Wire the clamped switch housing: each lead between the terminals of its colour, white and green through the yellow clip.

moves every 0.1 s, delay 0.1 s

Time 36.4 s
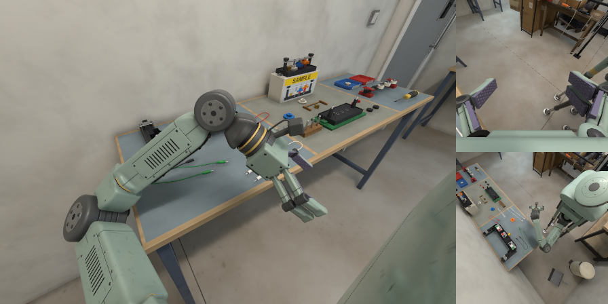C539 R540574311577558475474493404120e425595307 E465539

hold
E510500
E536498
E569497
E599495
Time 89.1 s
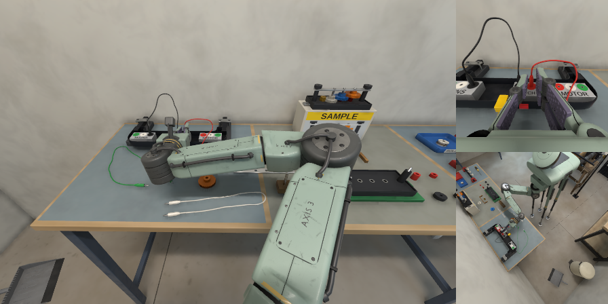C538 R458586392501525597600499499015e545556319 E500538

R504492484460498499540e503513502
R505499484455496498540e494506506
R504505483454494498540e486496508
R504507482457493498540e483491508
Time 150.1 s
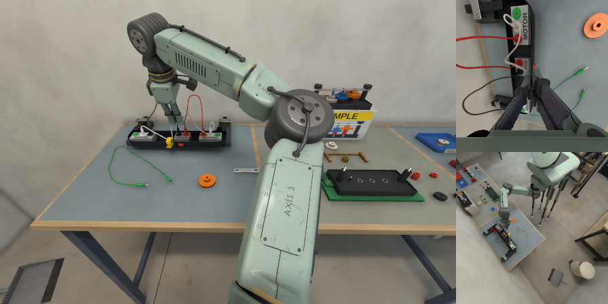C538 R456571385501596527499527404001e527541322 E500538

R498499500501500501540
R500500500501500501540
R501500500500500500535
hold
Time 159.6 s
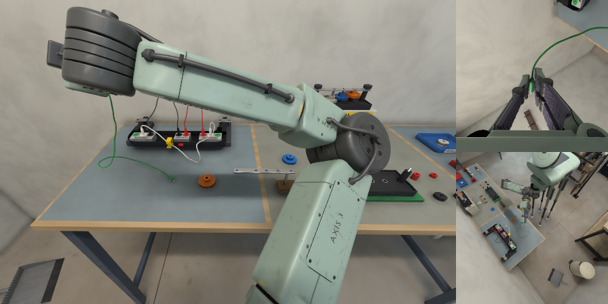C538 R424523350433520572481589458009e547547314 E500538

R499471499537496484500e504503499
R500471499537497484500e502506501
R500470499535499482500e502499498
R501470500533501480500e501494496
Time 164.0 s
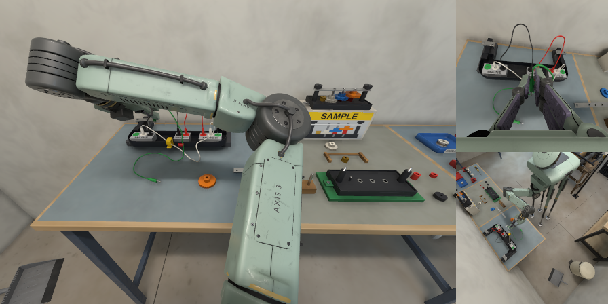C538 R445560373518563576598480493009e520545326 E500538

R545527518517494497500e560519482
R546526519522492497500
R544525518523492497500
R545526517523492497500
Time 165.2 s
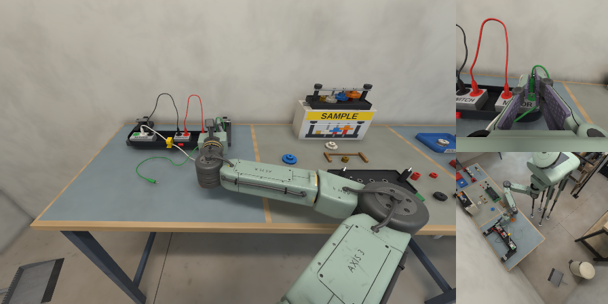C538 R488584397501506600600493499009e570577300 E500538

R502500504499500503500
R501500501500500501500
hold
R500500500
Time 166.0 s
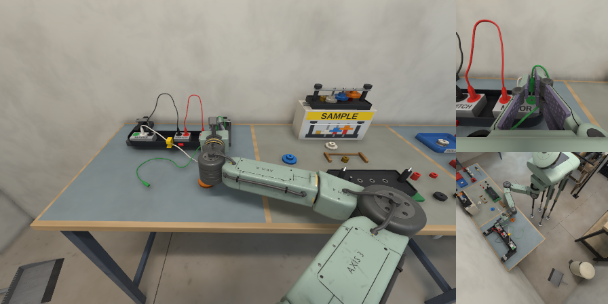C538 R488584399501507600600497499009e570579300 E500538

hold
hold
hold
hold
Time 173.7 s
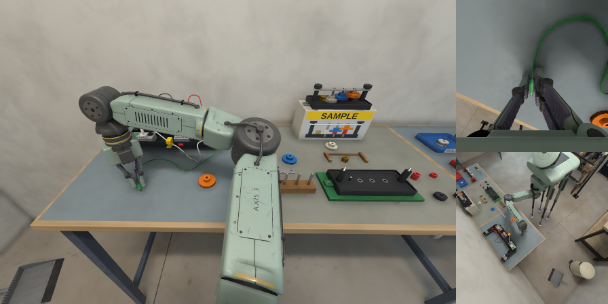C538 R428606350503600495581500559009e512560333 E500538

R500496500500501500500
R499491500500502500500
R498484502500507500500
R497481504501513499500e494485497
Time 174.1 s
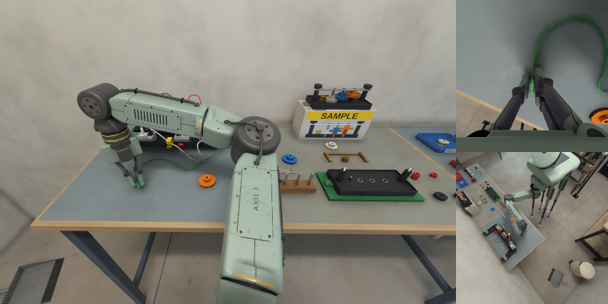C538 R427603350503600495582500557009e512560333 E500538

R495481505503521499500e493480495
R492483506506528499500e492480495
R491486508509532499500e492480494
R490489509513534500500e491478493
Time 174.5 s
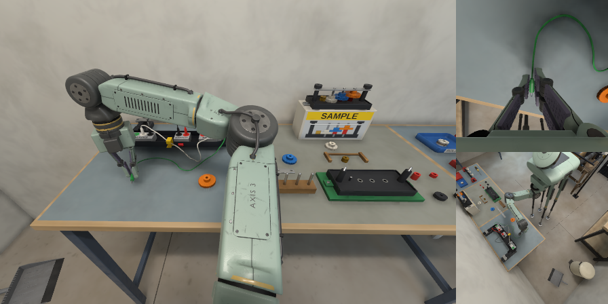C538 R425596353504600500596497527009e509553331 E500538

R489493510515535501500e491479492
R489495511517534502500e489488496
R488495512518534504500e488497500
R487496511518534506500e488495499
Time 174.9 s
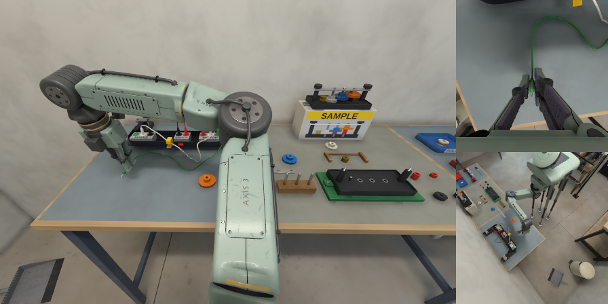C538 R420593357507598520597498476009e505545329 E500538

R488496511518533508500e487501501
R488495511519533510500e486502501
R488496511519532512500e487498499
R488496511519531513500
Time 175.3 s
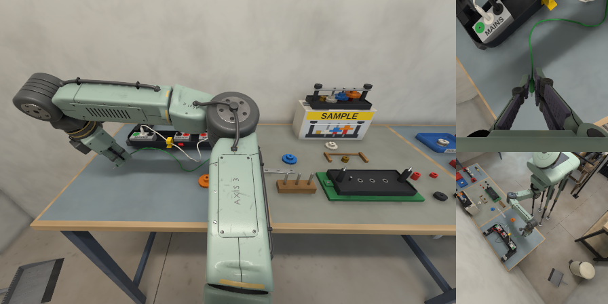C538 R415591362510591541574521436009e500545329 E500538

R488495511520530515500
R488495511520527516500
R489495512519521514500e486506502
R491495514519515509500e485509503
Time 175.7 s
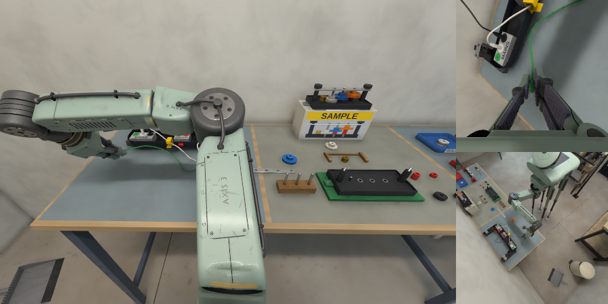C538 R410589367513578561536554424009e493543328 E500538

R494496516519505500500
R497495518518496491500
R499495519517487481500
R500495521515483474500e495499499
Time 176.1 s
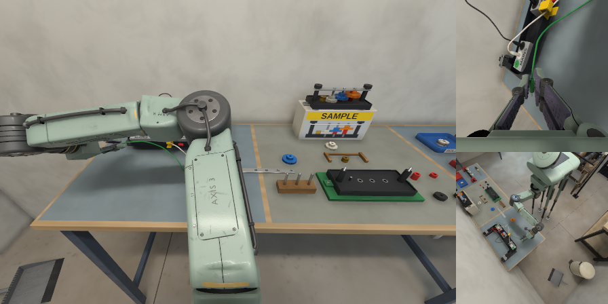C538 R408587374517559579536571439009e488544328 E500538

R501495522515483469500e496509504
R501496521515485468500e496508503
R501496521515487468500e497508503
R501495521514489469500e498508503
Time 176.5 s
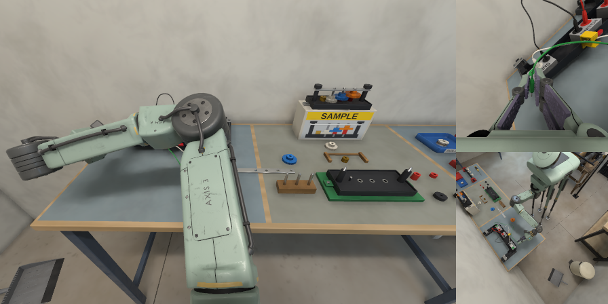C538 R408585383518532593577555467009e486545328 E500538

R502497521512490471500e502507503
R501498520510490474500e506506503
R501499519506491479500e512511506
R501500519503491482500e516513507
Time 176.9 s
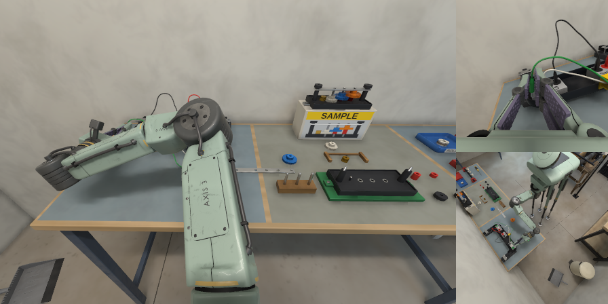C538 R409583392512510599596522486009e486548330 E500538

R501501517501492485500e518512506
R501501515501493487500e517511505
R501500510501495491500e512506503
R501501507500496495500e507502501
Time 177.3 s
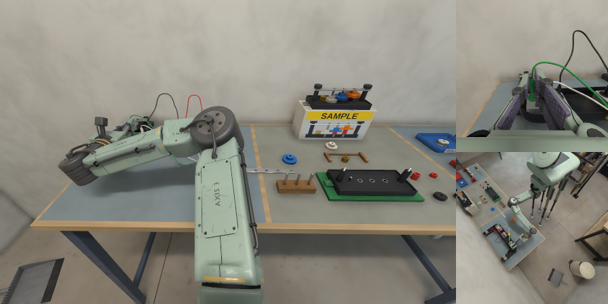C538 R409584399503507600600502497009e493554332 E500538

R500500503500498498500e503498499
hold
hold
hold
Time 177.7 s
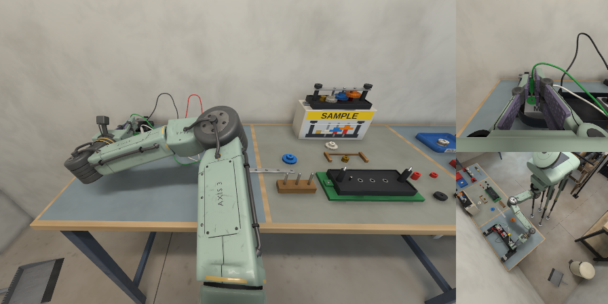C538 R409584400501506600600498499009e495553332 E500538

R501502500
R501504500
R501506500
R500508500
R500511500
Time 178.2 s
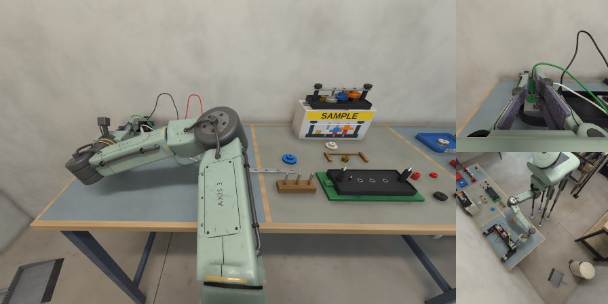C538 R410585400501506600600499499009e495554332 E500538

R500514500
R500518500499500500500
R500520500
R500520500497500500500
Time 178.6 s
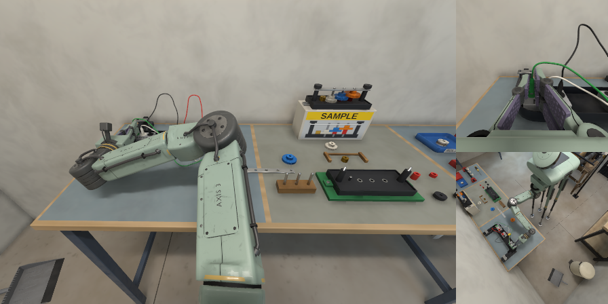C538 R409588400501504600600499499009e494557334 E500538

hold
R500509501
R500504500
R500500500
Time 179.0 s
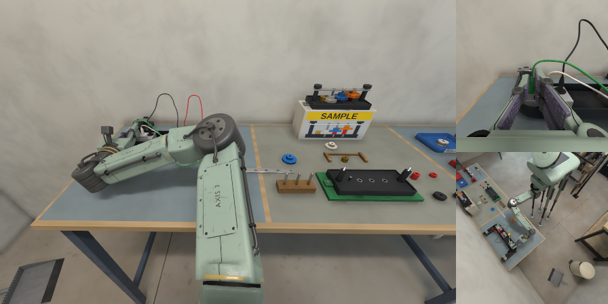C538 R409590400501504600600499499009e494558334 E500538

R500497500
hold
hold
R500497500500500500510
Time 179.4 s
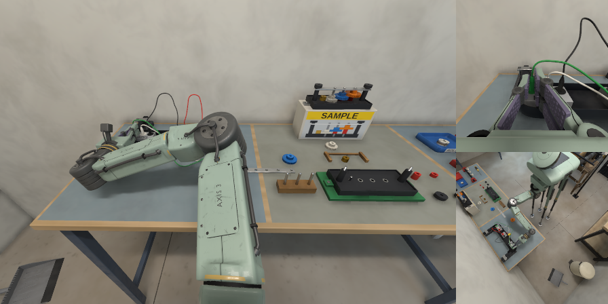C538 R410590399501507600600499499009e495557333 E500538

R500497500501500500506
hold
hold
R500501498499500500500
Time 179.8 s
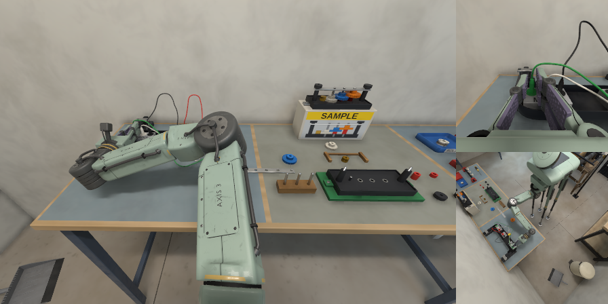C538 R410589400501506600600499499015e494557333 E500538

R500500494
R500497490497500501500
R500493486492500501500
R502486483485500500500
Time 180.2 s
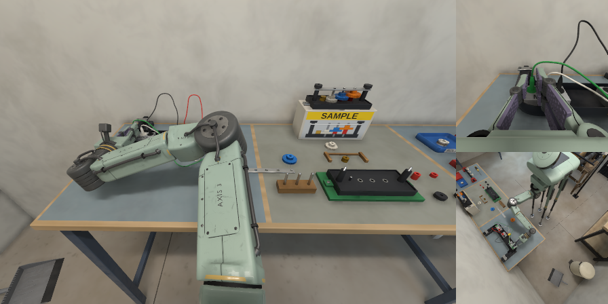C538 R410589397501509600600499499015e495556333 E500538

R504479481480501500500e514489497
R509469481478501501540e518491497
R514463482478500501540e519488495
R520458483481500500540
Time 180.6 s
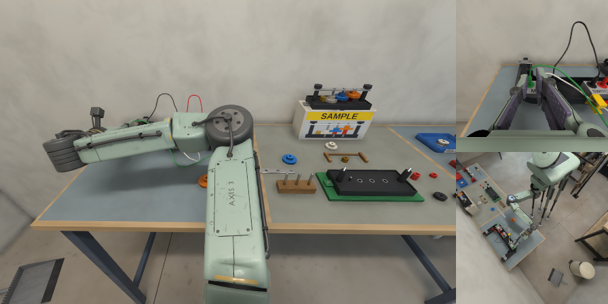C538 R411581389502534594600500498015e501552332 E500538

R526458483485500500540
R534464483488500500540
R541475484488500500536
R547487484489501500500
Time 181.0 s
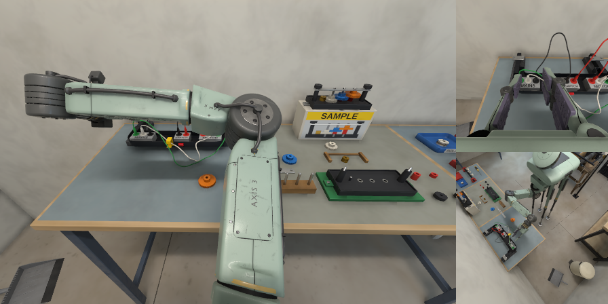C538 R422564382500555583600500499043e511545328 E500538

R552500484491501500500e545503489
R549511486494501499500
R543517488496501499500
R531518491497501500500
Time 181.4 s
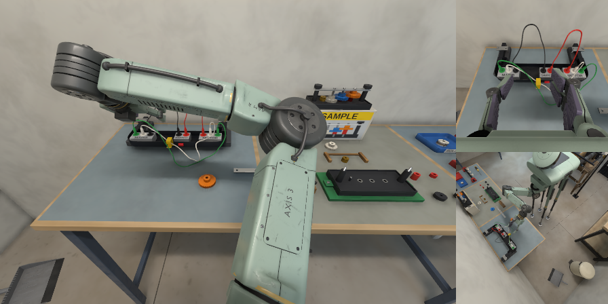C538 R442562375500565576600500499070e529546324 E500538

R521516494
R511511497
R504506499
hold
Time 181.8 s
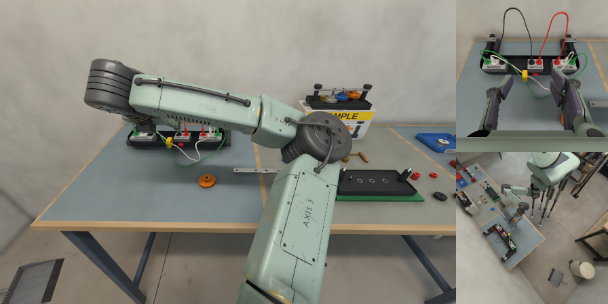C538 R451568372501567574600500499070e538551321 E500538

hold
hold
R501502500498503503460
R503506500494508507500
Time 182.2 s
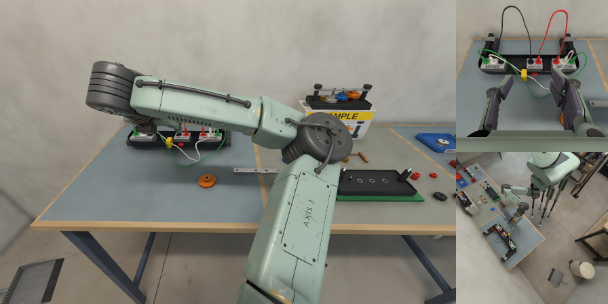C538 R452569372501567574600501498070e538552321 E500538

R504510501490515513500e497506504
R505514500486522518500e499498500
R507518500482530522500e498501501
R508520500479535523500e498498500
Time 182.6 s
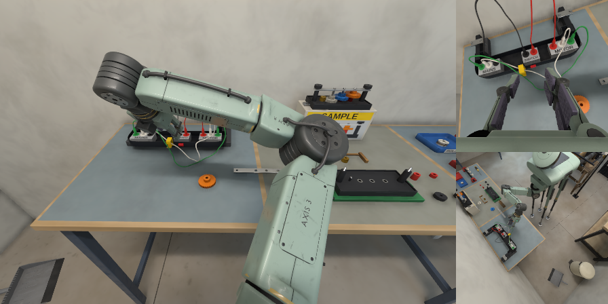C538 R454574372503579561594519471043e538553322 E500538

R507523500478538522500e497501502
R506521499479540518500e495503504
R505522499478541515500e493498503
R504522499479542512500e492499503
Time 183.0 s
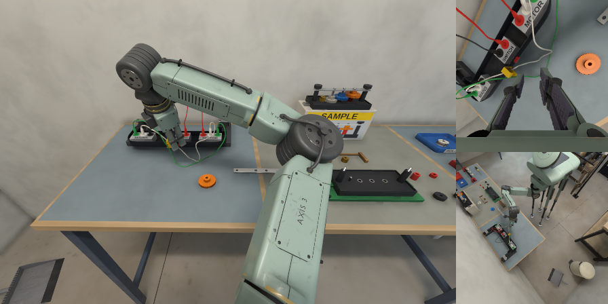C538 R457583371503595531554525420030e536553323 E500538

R504520499481538508500e492505505
R503518499484532505500e494510506
R502514500488523503500
R501510499493514501500
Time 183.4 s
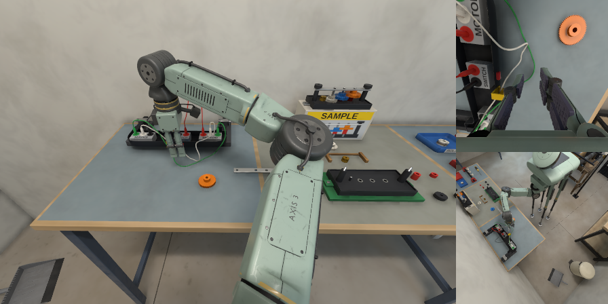C538 R458591371501600504504504400030e533555325 E500538

R501505500497506500500
R500501500499502500500
hold
R500500500
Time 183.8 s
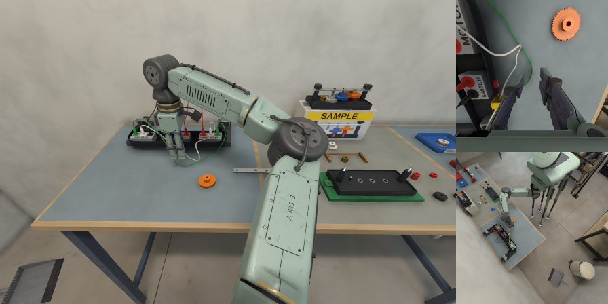C538 R458593371501600499495499400030e532557326 E500538

R500501500501500500490
R500503500
R500507500
R499513500500501501500
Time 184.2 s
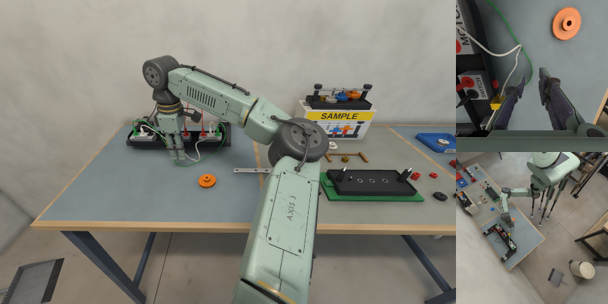C538 R458593371501600500495500400023e532557326 E500538

R499517500
R499519500500502500500
R500520500e504507500
R500519500500501500500
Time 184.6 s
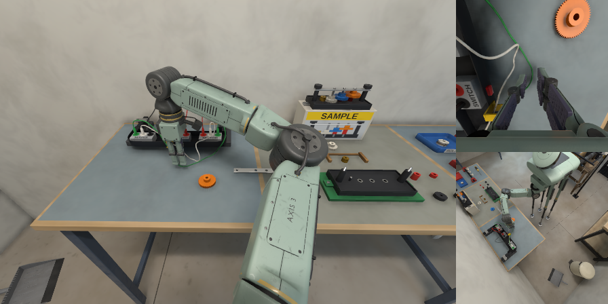C538 R458601371500600500493500400020e534561327 E500538

R500513500
R500509500
R500506500500500500480
hold
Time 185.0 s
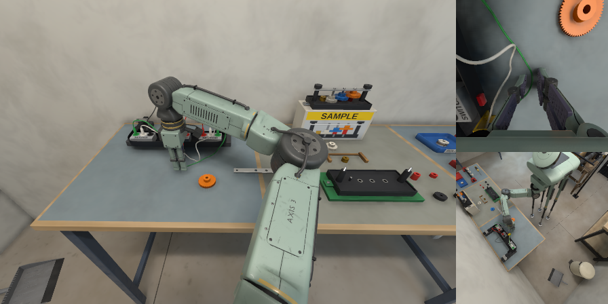C538 R458606371500600500493500400020e535563327 E500538

hold
hold
hold
hold
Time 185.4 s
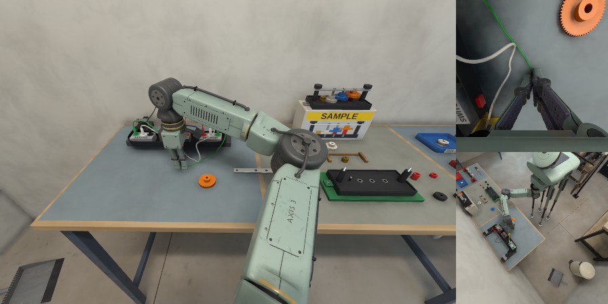C538 R458607371500600500493500400003e535564327 E500538

hold
hold
hold
hold
R501499499503502500500
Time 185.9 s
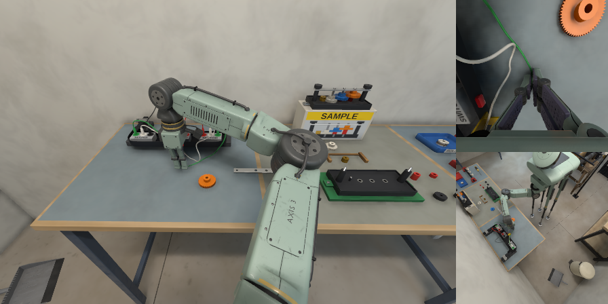C538 R458607371500600500493500400002e535564327 E500538

R503497498507503500500
R506494497512506498500
R509493496517509497500e514483488
R512493494521512495500
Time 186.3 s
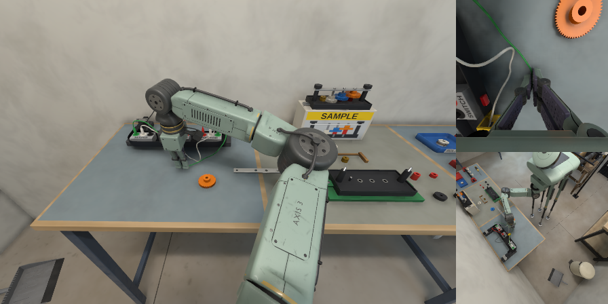C538 R460605370502599513486514402002e538562325 E500538

R513493494523513494500
R513494494525513493500
R513496495525513492500
R512499496523512492500e493478495
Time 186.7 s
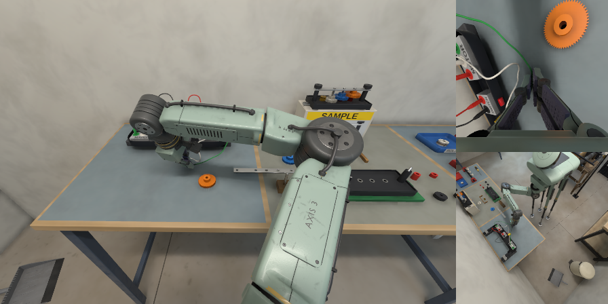C538 R465602368516588545472548417002e543553319 E500538

R509502498521510492500e486480499
R508504499519508492500
R505505499515506493500
R503504500510504495500
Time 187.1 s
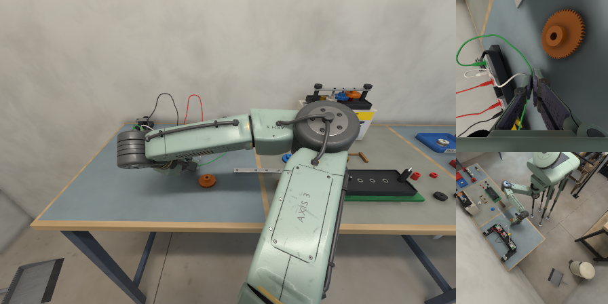C538 R469603367533569565469573439002e538545318 E500538

R502502500507502497500
R501501500
hold
hold
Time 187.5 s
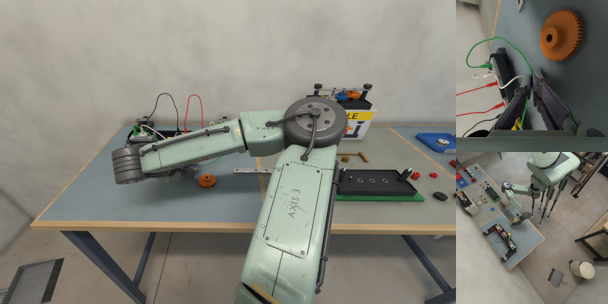C538 R469604367537561570470579446002e534544320 E500538

hold
R501501501
R502501503500499499500
R503501505500498499500
R504501506500497500500
R505501508499495501500
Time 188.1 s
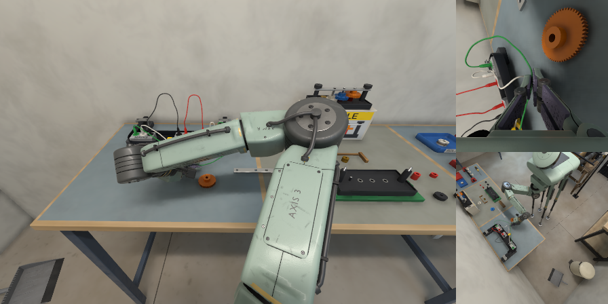C538 R470604368536561570472579446002e535544320 E500538

R506501511498493501500e520510494
R506500513497491501500e525518494
R507500515497489501500e527517491
R507499515496489502500e525509487
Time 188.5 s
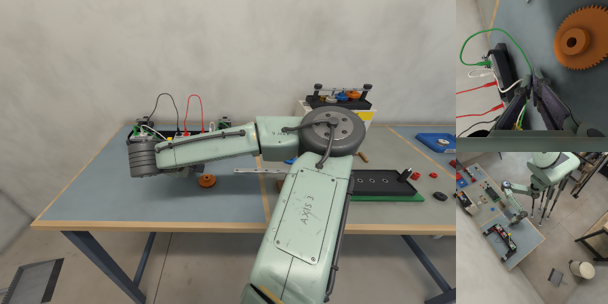C538 R472605372529564571476577441002e543548317 E500538

R506499516495488502500
R505498515495489502500
R505498513496491501500
R503499509497493501500
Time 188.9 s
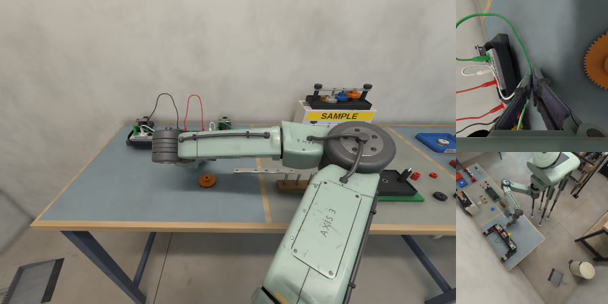C538 R475604379516569570485572432002e552552312 E500538

R502499506498496500500
R501500503499498500500
hold
hold
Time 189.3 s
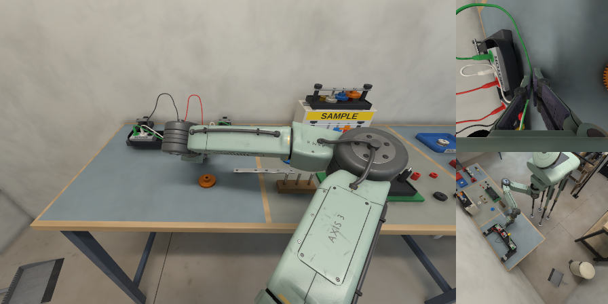C538 R476604382510572569489570429002e555553310 E500538

R500500500
hold
R501498501496500500500
R501495503492499501500
R502490505486497501500
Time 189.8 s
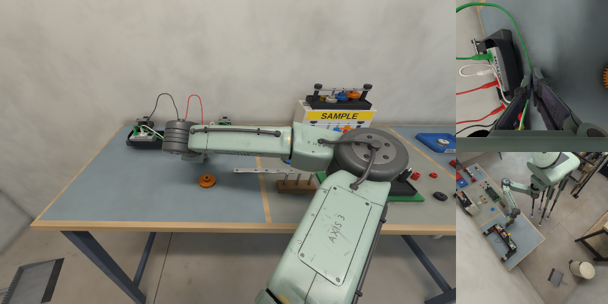C538 R476604382510573568489568428002e555553310 E500538

R502486506480495501500
R502481508474494502500
R502478509472494502500
R501473507475495502500e475492515
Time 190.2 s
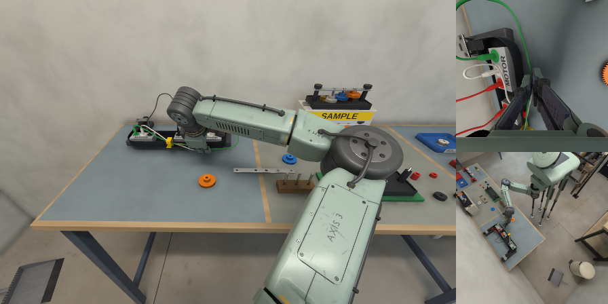C538 R477598384505589546493546411002e552553312 E500538

R498470504482496502500e475487512
R494465502490497501500
R490464500496498500500
R484464498501499500500
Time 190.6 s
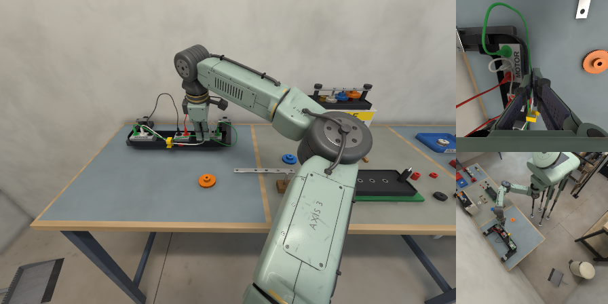C538 R476584386500598519499518402002e540547318 E500538

R479466497504500500500e483481500
R473469497505500500500e479480501
R469473498505500500500e477483502
R469479498504500500500
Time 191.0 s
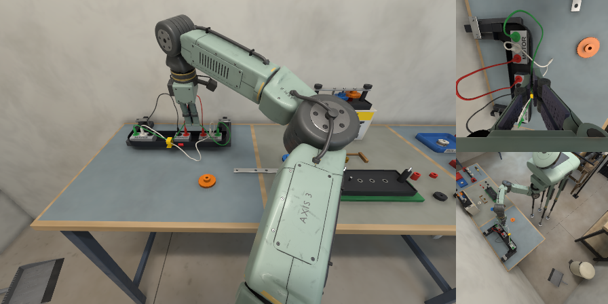C538 R468571385500597522499522403002e535541319 E500538

R472484498504500500500e479496507
R479490498503500500500e484503508
R487494499502500500540e490505507
R493497499501500500540
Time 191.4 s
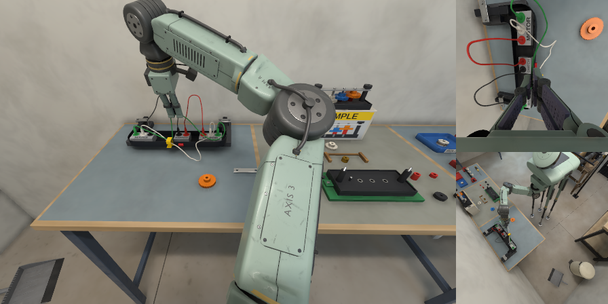C538 R456564385500596527499527404002e526539321 E500538

R498499500500500500540
R500501500500500500540
hold
hold
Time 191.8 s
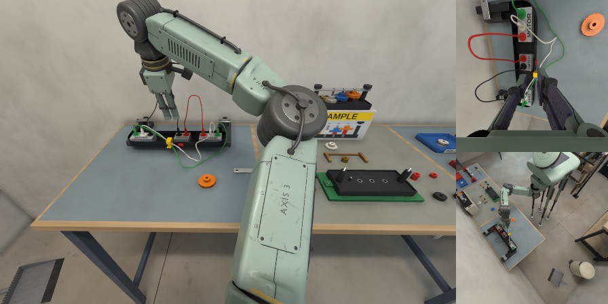C538 R455564384500596528499528404024e524540322 E500538

hold
hold
R500499500
R500497499
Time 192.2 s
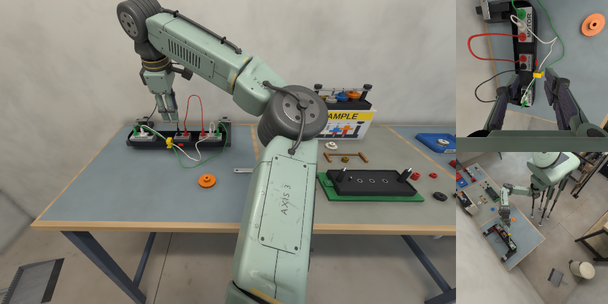C538 R455564384500596528499528404048e524540322 E500538

R499493498
R499488497
R500483496
R501481495
